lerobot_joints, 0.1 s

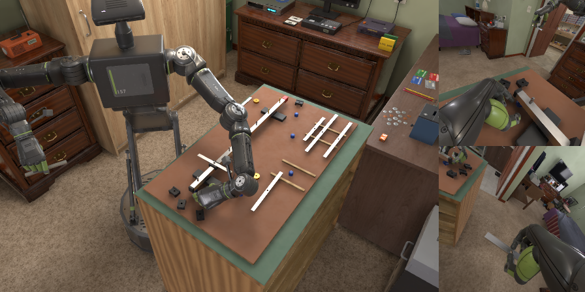R joints 90 88 -87 126 82 -57 16, 403 -312 1011, 0 0 -100, 91 42 0, 3, tips 18 33 107, 18 58 108, 6 45 63, -10 43 55, -22 42 51. L joints 64 34 -65 41 121 -97 -45, 483 229 893, -67 -28 -69, -42 90 5, 15, tips 15 -25 124, 15 -68 126, 6 -43 74, -10 -40 66, -22 -39 59. Torso joints 435. Base. Camera 1304 229 1926, -71 7 -70, 12 99 -3
{"right_j1.pos": 90.2, "right_j2.pos": 87.9, "right_j3.pos": -87.1, "right_j4.pos": 126.3, "right_j5.pos": 82.2, "right_j6.pos": -56.7, "right_j7.pos": 16.1, "right_grip.pos": 4, "right_thumb_x.pos": 18.1, "right_thumb_y.pos": 33.0, "right_thumb_z.pos": 106.6, "right_index_x.pos": 18.4, "right_index_y.pos": 57.8, "right_index_z.pos": 107.6, "right_middle_x.pos": 6.2, "right_middle_y.pos": 44.9, "right_middle_z.pos": 62.6, "right_ring_x.pos": -9.9, "right_ring_y.pos": 42.8, "right_ring_z.pos": 55.5, "right_little_x.pos": -21.9, "right_little_y.pos": 42.0, "right_little_z.pos": 50.6, "left_j1.pos": 63.9, "left_j2.pos": 34.3, "left_j3.pos": -64.6, "left_j4.pos": 40.9, "left_j5.pos": 120.6, "left_j6.pos": -97.1, "left_j7.pos": -45.3, "left_grip.pos": 15, "left_thumb_x.pos": 14.8, "left_thumb_y.pos": -25.5, "left_thumb_z.pos": 124.3, "left_index_x.pos": 15.0, "left_index_y.pos": -67.7, "left_index_z.pos": 125.8, "left_middle_x.pos": 6.0, "left_middle_y.pos": -42.9, "left_middle_z.pos": 74.0, "left_ring_x.pos": -9.9, "left_ring_y.pos": -40.2, "left_ring_z.pos": 65.9, "left_little_x.pos": -21.6, "left_little_y.pos": -39.0, "left_little_z.pos": 59.4, "t1.pos": 434.6, "forward.pos": 0.0, "left.pos": 0.0, "turn_left.pos": 0.0}

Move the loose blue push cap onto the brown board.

{"right_j1.pos": 90.2, "right_j2.pos": 87.9, "right_j3.pos": -87.1, "right_j4.pos": 126.3, "right_j5.pos": 82.2, "right_j6.pos": -56.7, "right_j7.pos": 16.1, "right_grip.pos": 0, "right_thumb_x.pos": 16.1, "right_thumb_y.pos": 36.0, "right_thumb_z.pos": 103.6, "right_index_x.pos": 19.4, "right_index_y.pos": 51.8, "right_index_z.pos": 104.3, "right_middle_x.pos": 6.2, "right_middle_y.pos": 44.7, "right_middle_z.pos": 63.2, "right_ring_x.pos": -10.0, "right_ring_y.pos": 43.0, "right_ring_z.pos": 55.2, "right_little_x.pos": -21.6, "right_little_y.pos": 42.1, "right_little_z.pos": 50.7, "left_j1.pos": 62.9, "left_j2.pos": 34.7, "left_j3.pos": -64.5, "left_j4.pos": 42.6, "left_j5.pos": 120.5, "left_j6.pos": -96.0, "left_j7.pos": -44.8, "left_grip.pos": 15, "left_thumb_x.pos": 15.0, "left_thumb_y.pos": -25.5, "left_thumb_z.pos": 124.2, "left_index_x.pos": 15.3, "left_index_y.pos": -66.7, "left_index_z.pos": 125.6, "left_middle_x.pos": 6.0, "left_middle_y.pos": -43.1, "left_middle_z.pos": 73.9, "left_ring_x.pos": -9.9, "left_ring_y.pos": -40.2, "left_ring_z.pos": 65.8, "left_little_x.pos": -21.4, "left_little_y.pos": -39.0, "left_little_z.pos": 59.5, "t1.pos": 434.6, "forward.pos": 0.0, "left.pos": 0.0, "turn_left.pos": 0.0}
